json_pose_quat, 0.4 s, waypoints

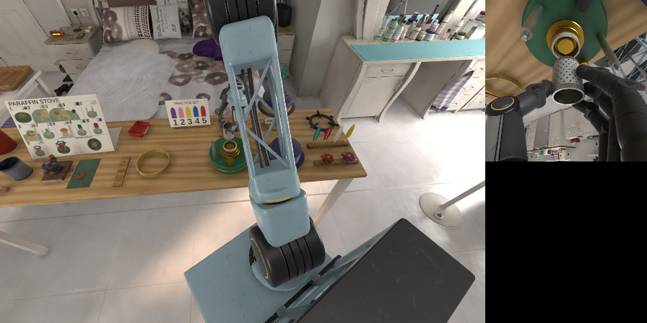R 617 -186 226, -17 36 -92, -95 -30 6, 44, tips 0 -32 175, 30 23 177, 0 35 179, -30 22 177. Base. Camera 2 160 871, 50 -35 -79, -57 -82 0
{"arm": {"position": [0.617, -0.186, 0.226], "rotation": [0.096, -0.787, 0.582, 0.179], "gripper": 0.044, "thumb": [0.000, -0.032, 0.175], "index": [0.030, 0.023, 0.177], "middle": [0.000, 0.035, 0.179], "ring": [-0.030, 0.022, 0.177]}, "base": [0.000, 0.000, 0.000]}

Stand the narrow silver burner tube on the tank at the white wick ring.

{"arm": {"position": [0.615, -0.186, 0.201], "rotation": [0.097, -0.787, 0.583, 0.179], "gripper": 0.029, "thumb": [0.000, -0.022, 0.173], "index": [0.030, 0.020, 0.176], "middle": [0.000, 0.022, 0.176]}}
